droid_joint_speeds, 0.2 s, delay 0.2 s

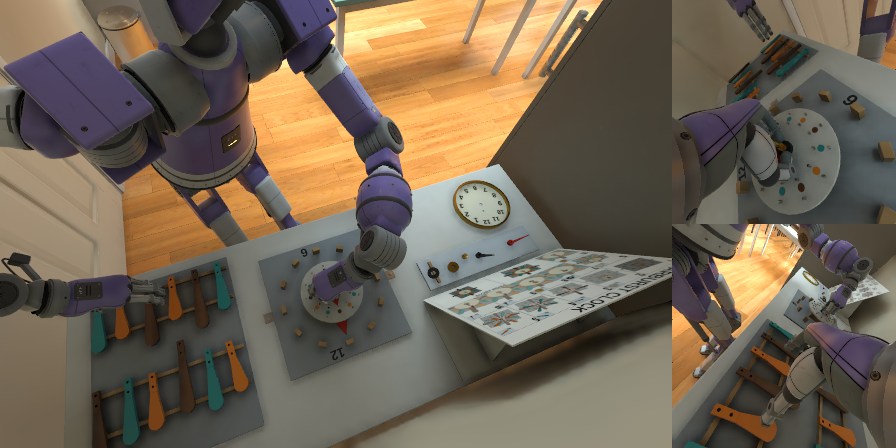R joints 86 134 -116 128 131 -41 -108, 100 -378 89, 0 0 -100, 49 87 -1, 96, tips 15 -12 123, 21 106 124, 4 106 125, -13 107 122. L joints 68 13 -60 86 74 -83 -64, 405 -69 40, 6 3 -100, 51 86 6, 10, tips 18 -29 108, 18 -62 109, 6 -45 64, -10 -43 56. Torso joints 459. Base. Camera 540 -245 785, -29 38 -88, 76 65 3

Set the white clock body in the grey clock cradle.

[0.00, 0.00, 0.00, 0.00, 0.00, 0.00, 0.00, 0.00, 0.000, 0.000, 0.000, 0.000, 0.000, 0.000, 0.000, 0.000, 0.000, 0.000, 0.000, 0.000, -0.03, -0.01, -0.01, -0.05, -0.02, 0.04, -0.05, 1.00, 0.000, 0.000, 0.000, 0.000, 0.000, 0.000, 0.000, 0.000, 0.000, 0.000, 0.000, 0.000, 0.000, 0.000, 0.000, 0.00]
